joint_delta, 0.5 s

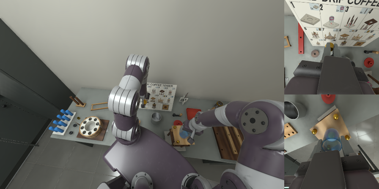R joints -25 13 26 125 0 17 7, 308 -72 309, 0 0 -100, 30 -95 0, 58. L joints 23 16 53 106 2 -26 -1, 402 338 240, 46 21 -87, 41 -91 0, 12. Torso joints 880. Base. Head 39 54. Camera -1 47 966, 45 36 -81, 63 -78 0

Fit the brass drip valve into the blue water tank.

R500517513493501476499496 L500500500500500500500488 B500500500 E499500
